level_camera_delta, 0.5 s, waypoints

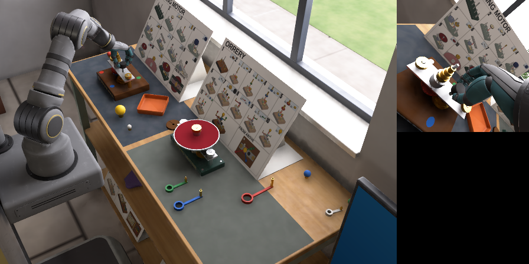R -294 934 1451, 0 100 0, 84 0 54, 20, tips 13 22 104, 20 56 105, 5 55 105. Base. Camera 1043, 0 66 75, 100 0 0

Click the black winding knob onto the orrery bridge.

R500500499500500500485t500512497i499496499m500493498 B500500500
